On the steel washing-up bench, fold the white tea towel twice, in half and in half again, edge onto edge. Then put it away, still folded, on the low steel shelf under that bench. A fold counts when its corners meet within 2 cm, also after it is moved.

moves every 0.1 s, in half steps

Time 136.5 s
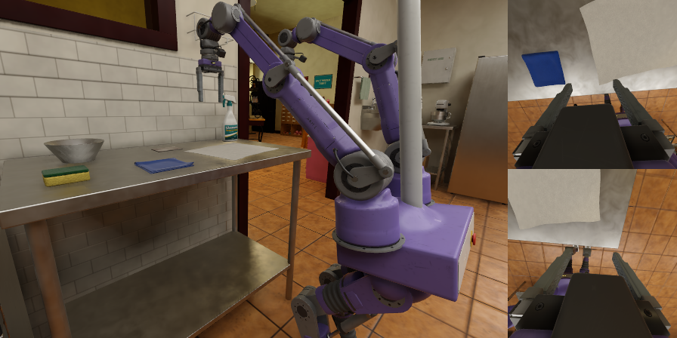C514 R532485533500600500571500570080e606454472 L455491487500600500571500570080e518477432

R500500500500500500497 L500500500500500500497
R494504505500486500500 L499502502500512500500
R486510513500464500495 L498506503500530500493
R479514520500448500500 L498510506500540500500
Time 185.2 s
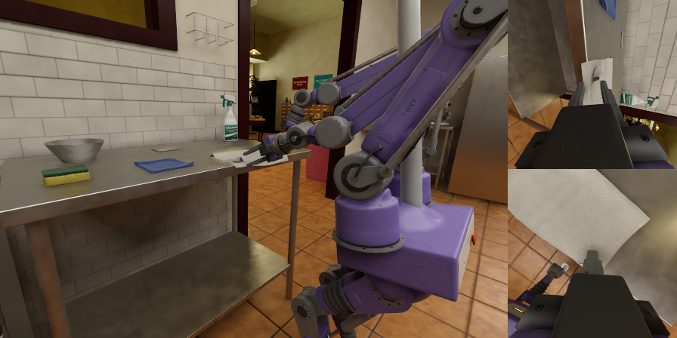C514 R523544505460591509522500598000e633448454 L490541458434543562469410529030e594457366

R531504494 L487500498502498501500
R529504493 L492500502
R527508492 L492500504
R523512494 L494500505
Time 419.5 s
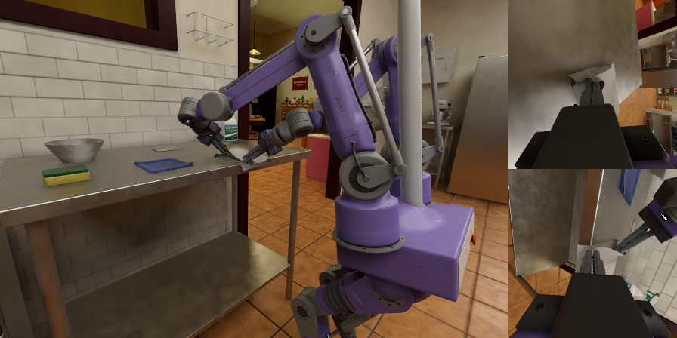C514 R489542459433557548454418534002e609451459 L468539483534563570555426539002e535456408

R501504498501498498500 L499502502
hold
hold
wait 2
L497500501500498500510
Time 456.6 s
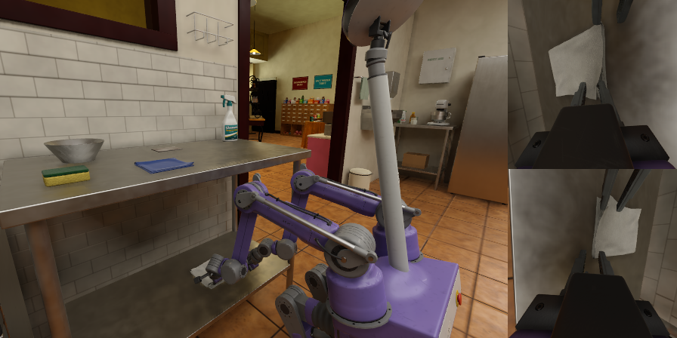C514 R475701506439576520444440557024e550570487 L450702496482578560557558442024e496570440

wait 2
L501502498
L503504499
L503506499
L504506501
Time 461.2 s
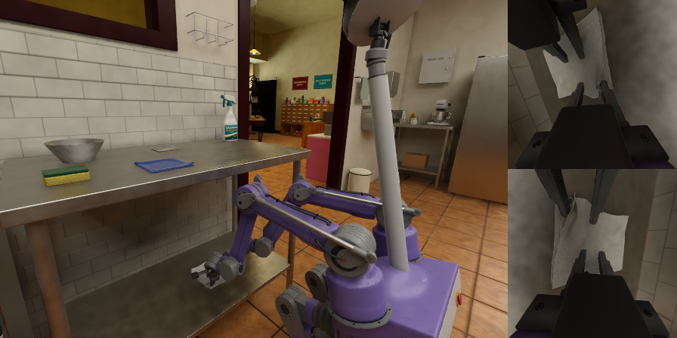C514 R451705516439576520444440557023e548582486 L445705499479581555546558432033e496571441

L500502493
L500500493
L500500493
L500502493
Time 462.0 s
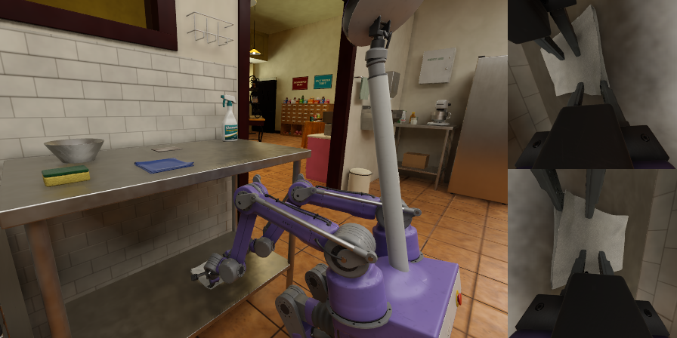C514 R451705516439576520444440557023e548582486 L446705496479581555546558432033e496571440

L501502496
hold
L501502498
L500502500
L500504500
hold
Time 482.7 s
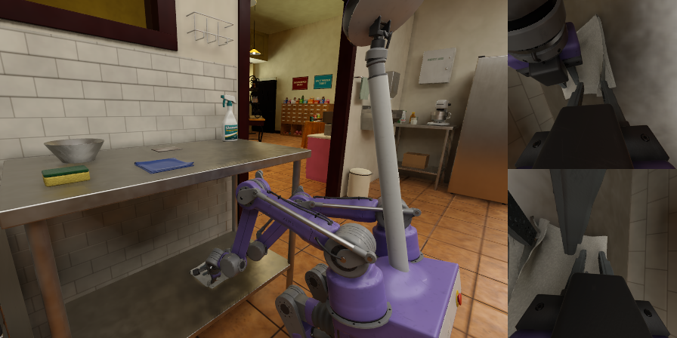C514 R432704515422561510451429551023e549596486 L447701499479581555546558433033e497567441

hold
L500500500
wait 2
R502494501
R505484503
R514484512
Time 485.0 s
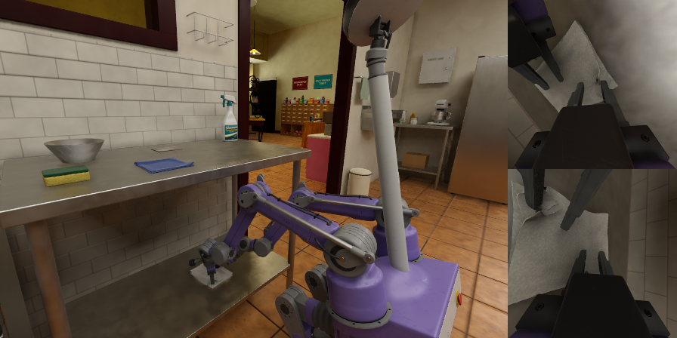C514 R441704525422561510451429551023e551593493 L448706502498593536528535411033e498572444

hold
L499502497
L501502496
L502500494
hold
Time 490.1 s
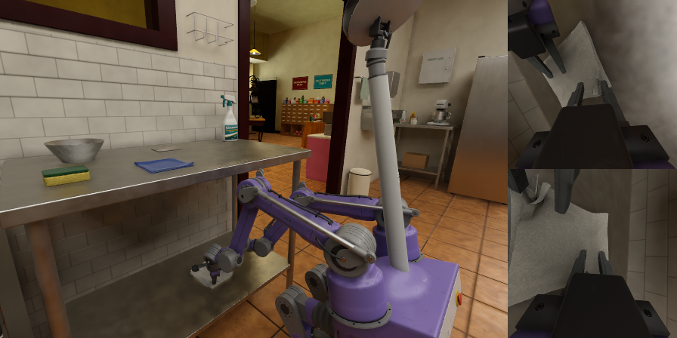C514 R441704525422561510451429551023e551593493 L449702498488587547538548421033e498566441

L508500488510488502497
L508500488510488502500
L508500488510488502500
L509500487512490501500
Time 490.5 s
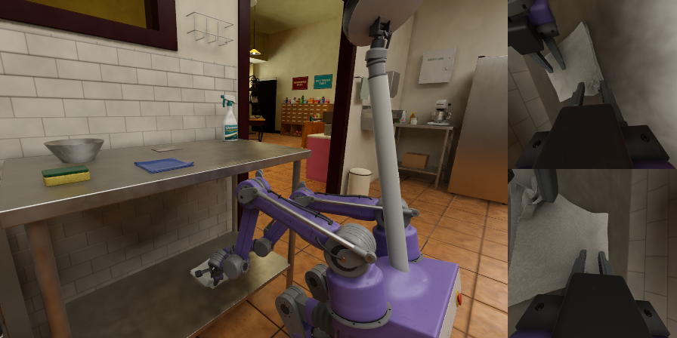C514 R441704525422561510451429551023e551593493 L451702495481582554545556430030e498567441

L512498486513490499494
L515496486514492497500
L515494486513494495500
L508496491509496497500
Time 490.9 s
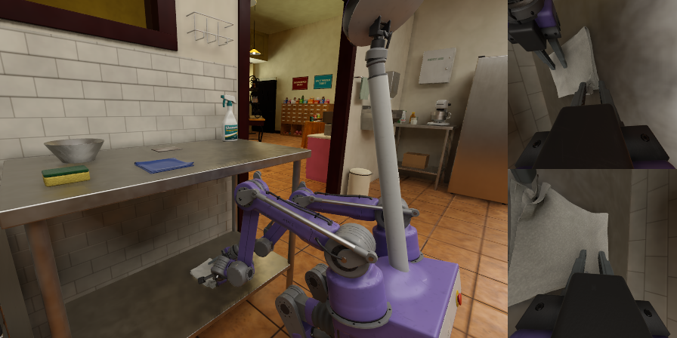C514 R441704525422561510451429551023e551593493 L454700492479577560550561439024e496568439

L505498496504498498500
L503500499501500498500
hold
hold
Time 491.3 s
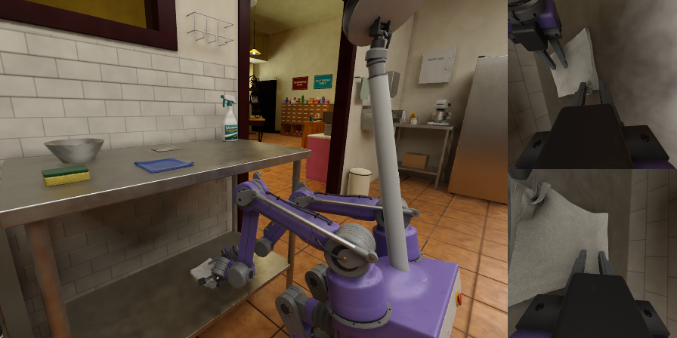C514 R441704525422561510451429551023e551593493 L455700492479576561551562440024e496568439

R499492502 L496490499496498499500
R496480499 L493480500492496502500
R487482491 L489474502491494503500
R475488483 L482476502493492503500
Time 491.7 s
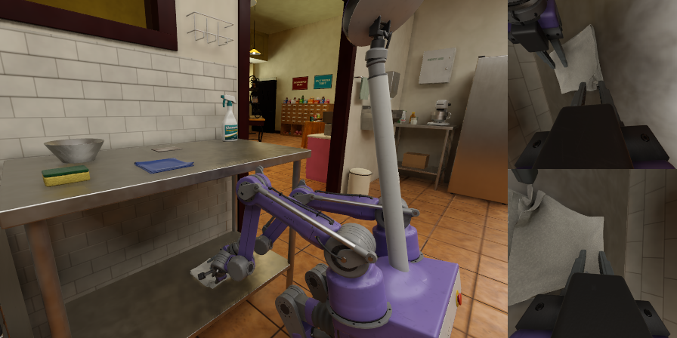C514 R439701523422562510451429551024e551591492 L453696492477579556552559438024e498563439

R464496478 L480482501496494502500
R462500474 L478486500498494503500
R472506481 L480490501
R484512491 L483496503
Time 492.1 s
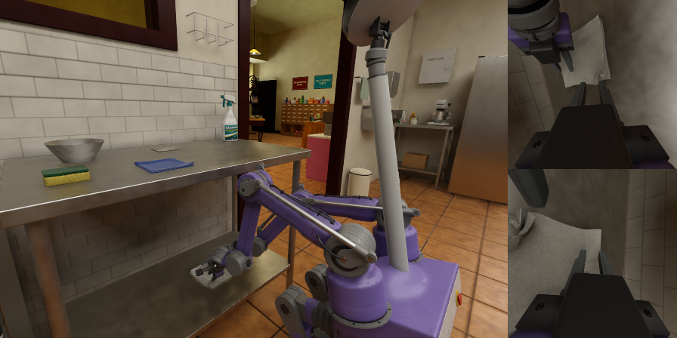C514 R433702519422562510451429551024e549594488 L448693492473580554553559439024e499560439

R492516497 L489500502
R498516499 L494502501
R500512500 L497500501
R499506502
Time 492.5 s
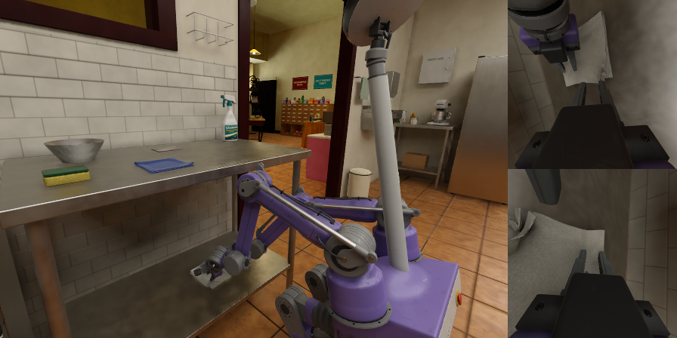C514 R432704519422561510451429551023e549598488 L447693492473580554553559439024e498560439

hold
R500506500
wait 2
L485502514
L471502528
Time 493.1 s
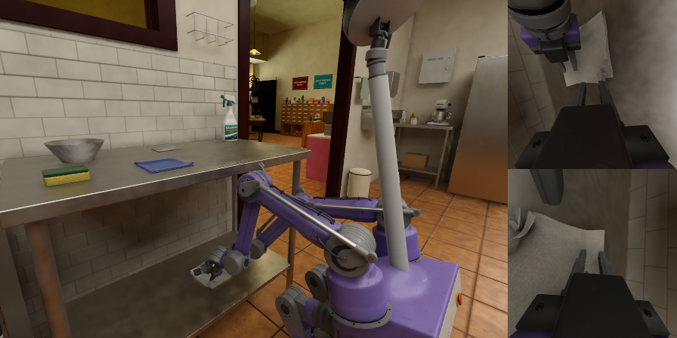C514 R432704519422561510451429551023e549598488 L446693493473580554553559439024e498560439

L466502535
L467502533
L472508527
L478516521
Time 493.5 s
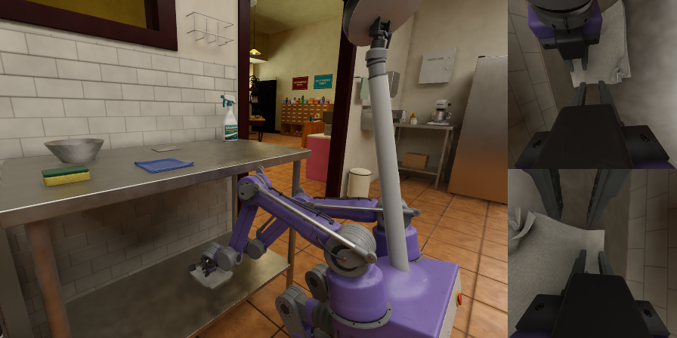C514 R432704519422561510451429551023e549598488 L439694500474580554553559439024e498564440

L485522514
L490528510
L494530508
L497528505
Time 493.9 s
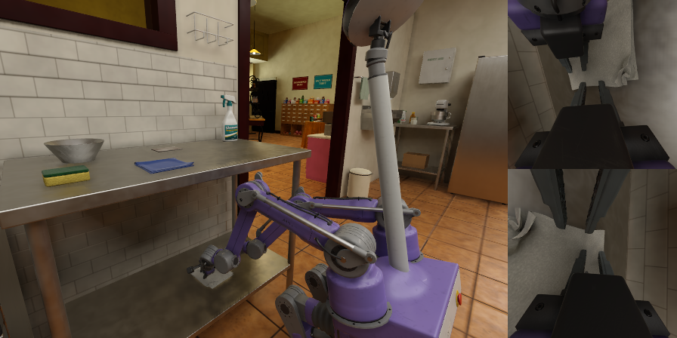C514 R432704519422561510451429551023e549598488 L436700503473580554553559439024e497570441

L501520498501498503500
L506512495503498507500
L510504492504496508500
L511502491504496508500
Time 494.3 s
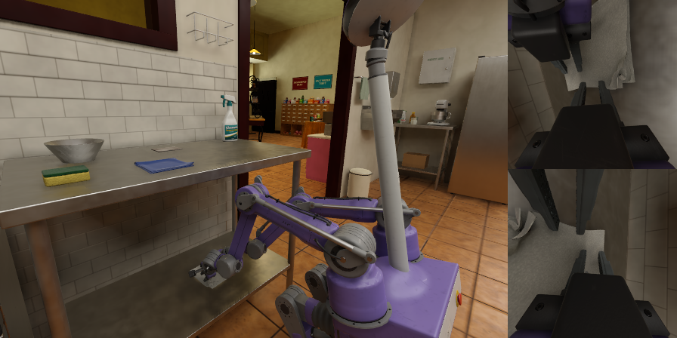C514 R432704519422561510451429551023e549598488 L437703502469578555552562441024e497572442

L510502490503496509500
L510502490503494509500
L510504490503496507500
L507506493503496507500
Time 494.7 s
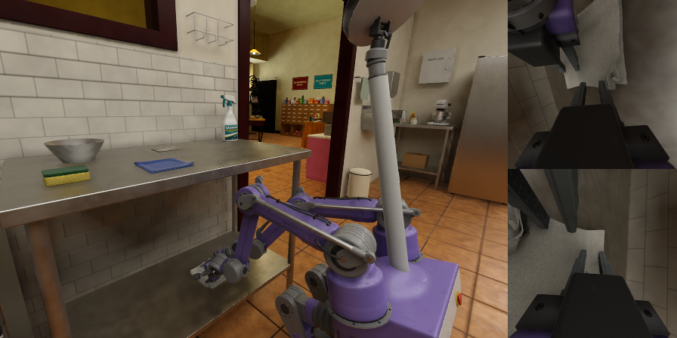C514 R432704519422561510451429551023e549598488 L440703500463574556550567445024e497573443

L505508493503496507500
L506510495
L506508495501498503500
L507504493
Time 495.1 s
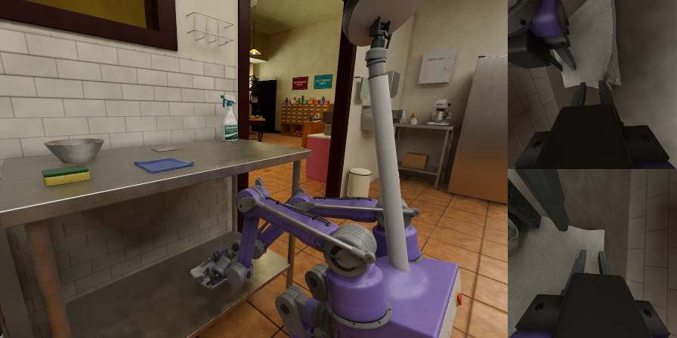C514 R432704519422561510451429551023e549598488 L441705498458572556548570447023e497576444

L510502492
L510502492
L510502492
L511502491
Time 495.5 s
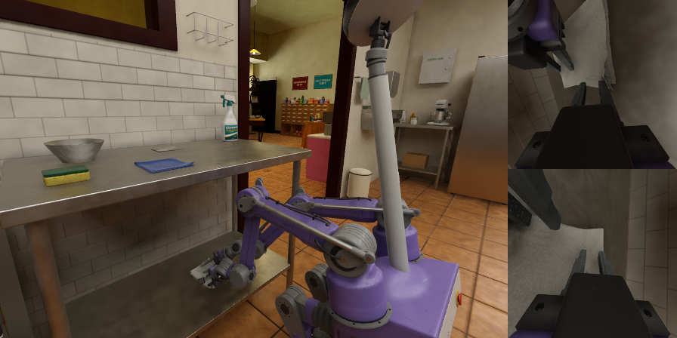C514 R432704519422561510451429551023e549598488 L443705497458571556548570447023e497575444

L510502490
L508502491
L510502492
L511502491
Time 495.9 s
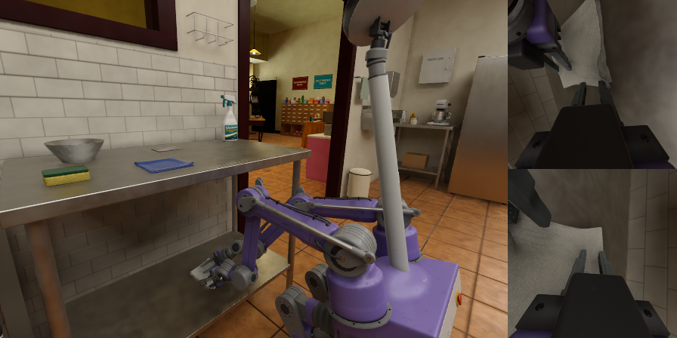C514 R432704519422561510451429551023e549598488 L445705495458571556548570447023e497575443

L511502491
L510502492
L511498491
L512492489
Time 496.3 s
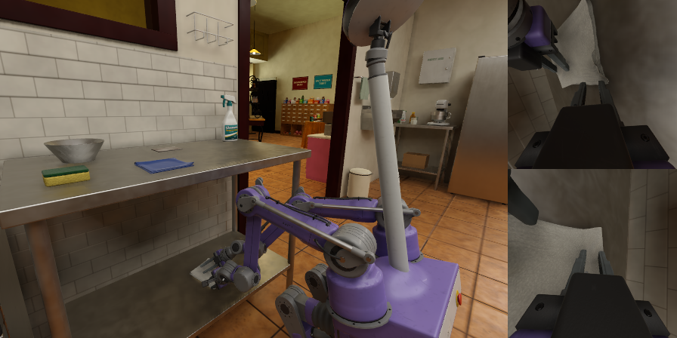C514 R432704519422561510451429551023e549598488 L448704493458571556548570447024e497575443

L514488490
R500504500 L513486492
R500494500 L508490496
R501484498 L507496497
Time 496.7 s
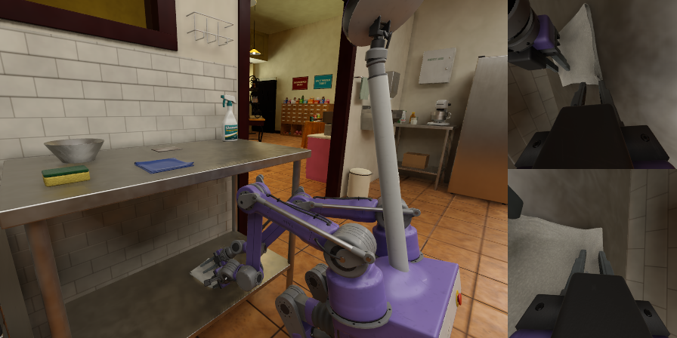C514 R432704519422561510451429551024e549597488 L450702491458572556548570447024e498572443

R504478498 L507498497
R509476497500500500507 L508496498
R527482492501502496500 L507496500499502497500
R546490483500504493511 L507496500501506496500
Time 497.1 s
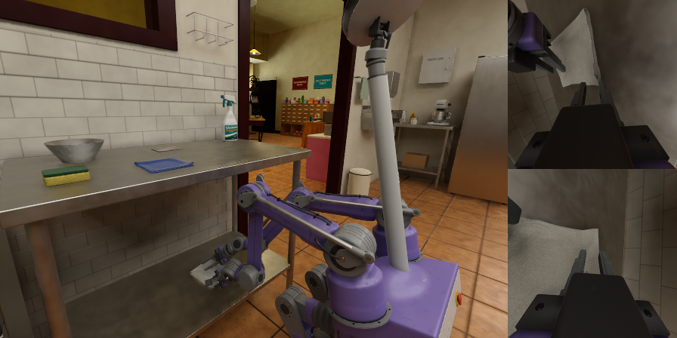C514 R435699518423562511450430551030e549589488 L452701491459572556549569447024e498571443

R563496476500506490500 L507496500500508493500
R576498475501508488504 L507498500500508490500
R581500474501508488500 L504498501500508490500
R581500471499508487503 L504498501501508491500
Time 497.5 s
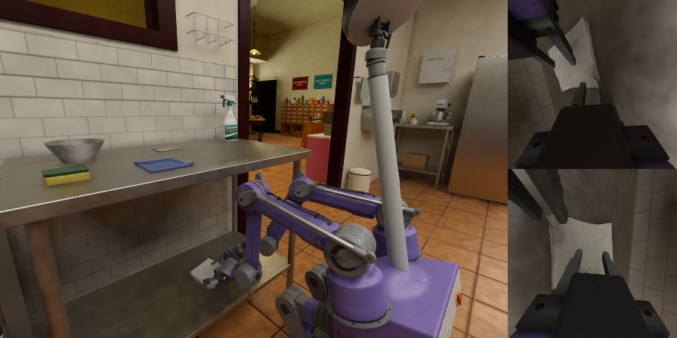C514 R451698512428568515448433553039e549578488 L454701491467574558550566444024e497569441

R581502471500508486500 L506500502502510490500
R579502470500508486500 L506498502501510488500
R569502475501506488500 L502498501500508490500
R555502480501506491500 L502498501500506493500
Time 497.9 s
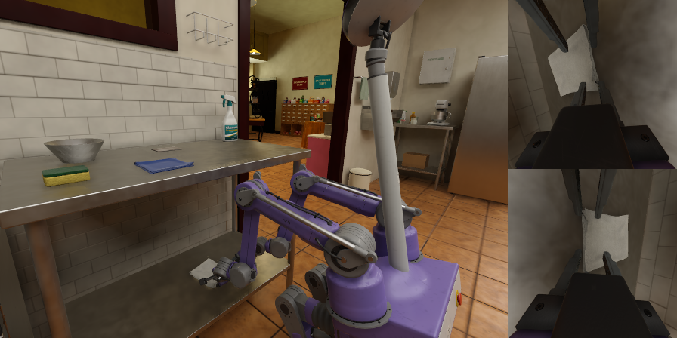C514 R467699506436574519445438556042e550570486 L455700491477576561551563441024e496568439

R535502488500504493500 L502500501
R519502494501502496503 L503500499501502498500
hold
hold
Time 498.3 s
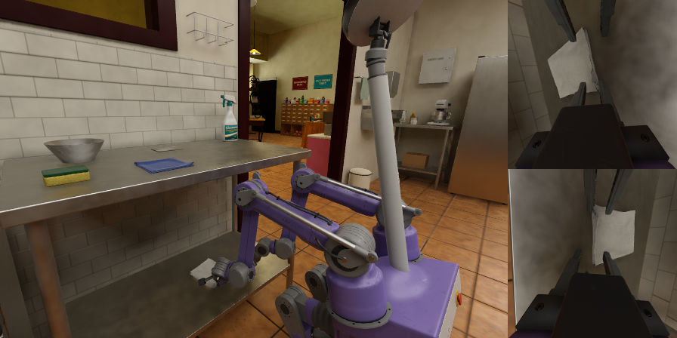C514 R473699504439576521444439557042e550568485 L455700491480576562551562440024e496568439

hold
hold
hold
hold
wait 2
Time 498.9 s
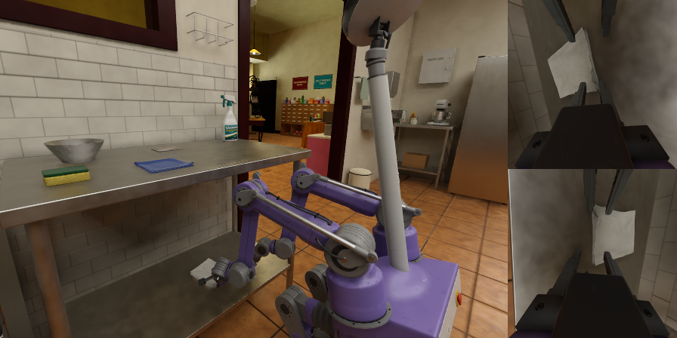C514 R473699504439576521444439557045e550568485 L455700491480576562551562440024e496568439

R483490493485506507494 L494496481498498496500
R464482485474514513489 L490492462494498491500
R457482482471516517500 L489490453495496489500
R457484482470516518484 L489490456495496489500
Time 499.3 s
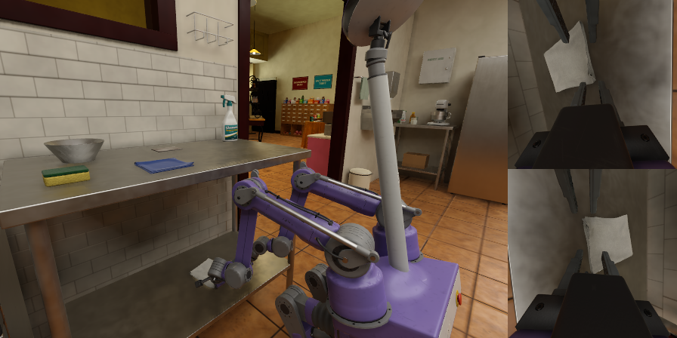C514 R466696502434574515454445570034e550568485 L453699484483579559555558440024e494565435

R454486482470516518500 L489490456494498491500
R453490484470516518496 L488488458493498493500
R451494483470516518500 L489488460495498494500
R452496481469516517500 L487490462495498494500
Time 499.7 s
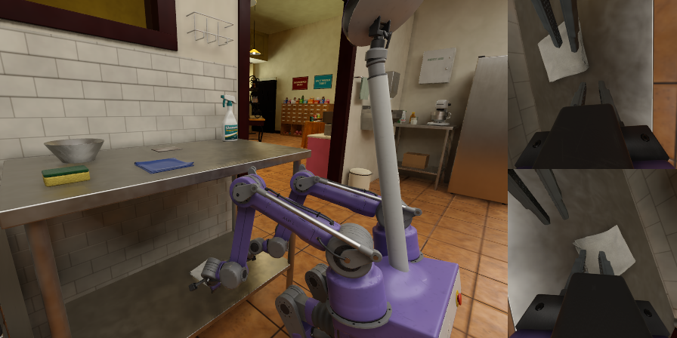C514 R456694498426566507471458586024e549571485 L451696475486582555559551438024e493561430

R450500480470514516500 L489488463495500494500
R449502482471514517500 L489488463496500495500
R448508484471516517500 L488490468496500495500
R450512485471516517500 L489490470496500495500
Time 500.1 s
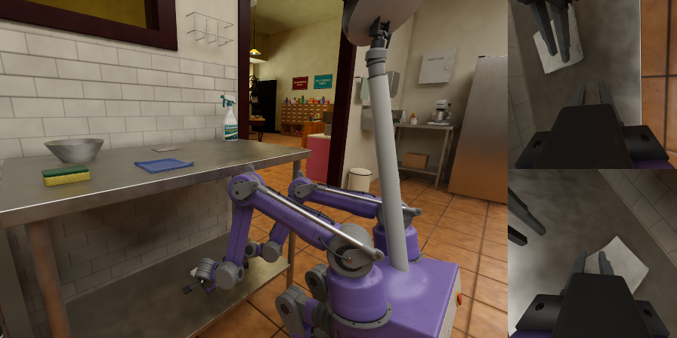C514 R446694495419559503484473595024e547579483 L449694468489584553561548437024e492558426

R451514483473514518500 L491488472496500495500
R454518482474514516500 L491488474497500498500
R457518485478512514500 L493492478497500498500
R465516488483510510500 L493494483497500498500
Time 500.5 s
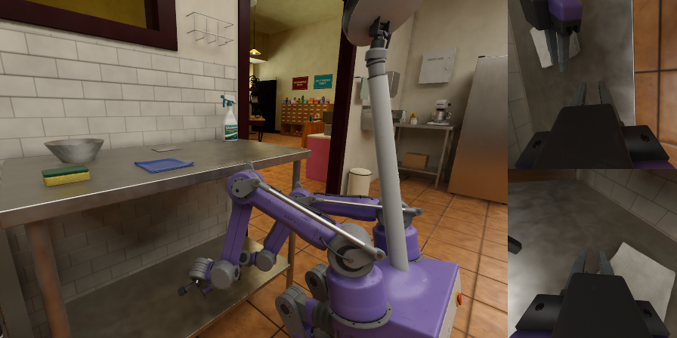C514 R434698491412548501498494600024e546591480 L446691462492586550563544436024e492555423

R476512493488506506500 L494494488
R488506496493502503500
hold
R500502500 L500500500
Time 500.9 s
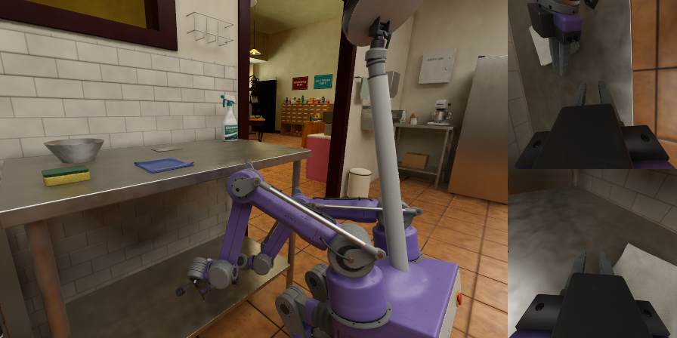C514 R431700490411546500501500600024e546595479 L446691460493587550563543435024e492554423

hold
R500500500
R503498499500500500504 L501500498500500500504
R523488502506494495500 L504496498498500499500
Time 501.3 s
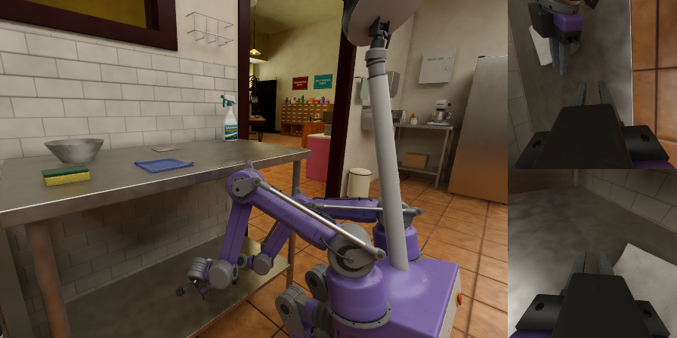C514 R431700489411546500501500600024e546595479 L446691460493587550563543435024e492554422

R544478506512488489508 L506490499498500499508
R558472508516484484500 L507486500497500498500
R561470506515484481505 L508486498497500498505
R563470507515482481500 L508486498498500496500
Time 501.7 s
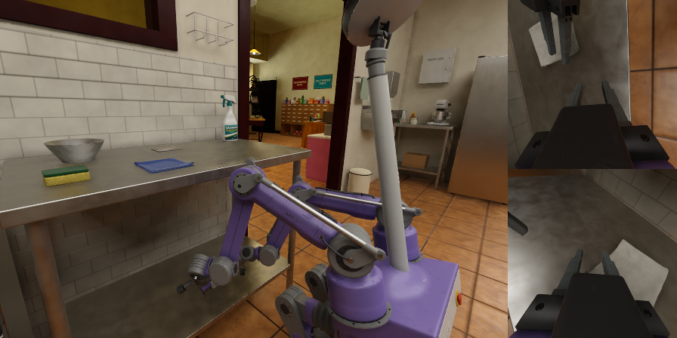C514 R443694491417555497489490599037e547580483 L447688460494588548564540434037e493551423

R563472507518482481504 L509486497498500496504
R565476508518482481500 L509488497497500498500
R568476508516482480504 L511488498497500498504
R566478510516482480500 L510486500
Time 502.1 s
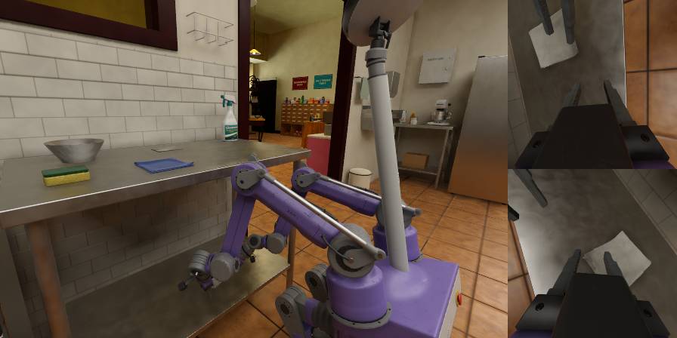C514 R457688493426567494474480594045e551565486 L449685459496589546565537433045e495548423

R566478510518482481504 L508486498498500499504
R568480511518482481500 L508488498497500498500
R568480511516480480504 L508488498498500496504
R568480511516480480500 L509488497498500496500
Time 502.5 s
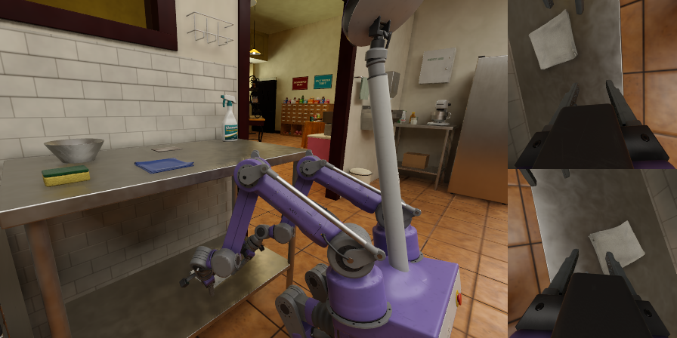C514 R472684495438578494457473586053e557553487 L451682459497590544565535433053e497544422

R569482509518482481504 L509488497497500498504
R571484510518482481500 L510488500497500498500
R570484512518482481503 L510488500497500498503
R562486512517484483500 L508488498
